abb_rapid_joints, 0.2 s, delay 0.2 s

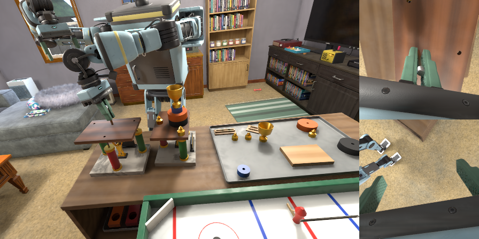R joints 110 66 -67 123 110 -98 -1, 361 -266 1200, 13 22 -97, 88 -47 1, 110. L joints 103 -3 -98 51 89 -94 -34, 556 18 1010, 0 21 -98, 100 3 0, 7. Torso joints 498. Base. Camera 1020 423 1301, -82 -25 -52, -23 97 -10
T_ROB_R: MoveAbsJ [109.7,66.2,-66.8,123.3,109.6,-97.8,-0.5], vmax, fine, tool0;
T_ROB_R: g_MoveTo 110.0;
T_ROB_L: MoveAbsJ [103.1,-3.4,-98.1,50.6,88.8,-94.2,-34.4], vmax, fine, tool0;
T_ROB_L: g_MoveTo 7.4;
Set_torso [498.2];
Set_base [0.0,0.0,0.0];

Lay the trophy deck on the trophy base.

T_ROB_L: MoveAbsJ [102.5,-3.3,-98.2,50.7,88.3,-93.7,-34.3], vmax, fine, tool0;
T_ROB_L: g_MoveTo 0.5;
